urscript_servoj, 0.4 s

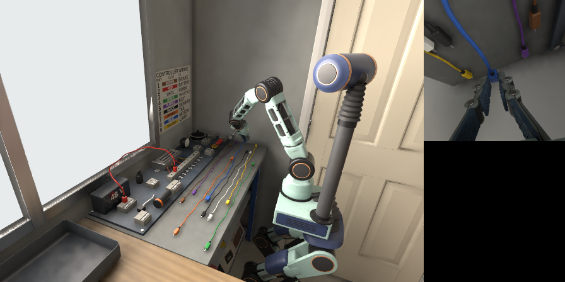R joints -2 27 -38 113 -48 35 -72, 393 -413 66, -8 -71 -70, 99 -16 5, 16. Torso joints 230. Base. Camera 47 1017 678, 35 -85 -40, -92 -39 3
servoj([-0.0348, 0.4693, -0.6585, 1.9647, -0.8372, 0.6116, -1.2543])
rq_move(226)
set_torso([0.230])
set_base([0.000, 0.000, 0.0000])

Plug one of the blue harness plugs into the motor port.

servoj([0.1990, 0.4697, -0.4945, 1.5369, -0.3179, 1.0722, -1.4443])
rq_move(255)
set_base([0.000, 0.000, 0.0001])
